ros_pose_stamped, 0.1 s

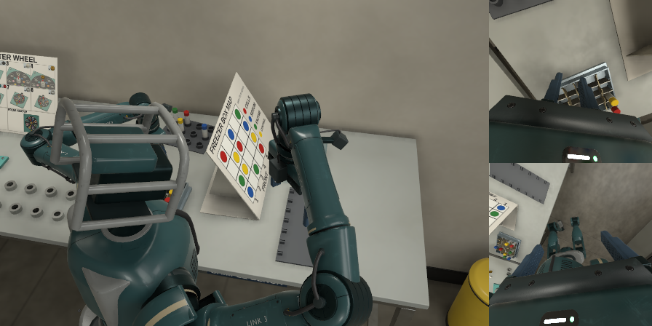R 328 -128 446, 0 0 -100, 0 -100 0, 110. L 240 502 116, 15 2 -99, 21 -98 1, 32. Base. Camera -34 -644 1122, 33 66 -68, 88 -47 -2
right_pose: {position: {x: 0.3283, y: -0.1285, z: 0.4465}, orientation: {x: -1.000, y: 0.000, z: 0.000, w: 0.000}}
right_gripper: {position: 0.1100}
left_pose: {position: {x: 0.2404, y: 0.5020, z: 0.1156}, orientation: {x: -0.992, y: -0.103, z: -0.074, w: 0.003}}
left_gripper: {position: 0.0317}
base: {forward: 0.0000, left: 0.0000, turn_left: 0.000}

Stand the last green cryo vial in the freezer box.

right_pose: {position: {x: 0.3282, y: -0.1284, z: 0.4467}, orientation: {x: -1.000, y: 0.000, z: 0.000, w: 0.000}}
left_pose: {position: {x: 0.2667, y: 0.5486, z: 0.1126}, orientation: {x: -0.981, y: -0.178, z: -0.078, w: 0.012}}
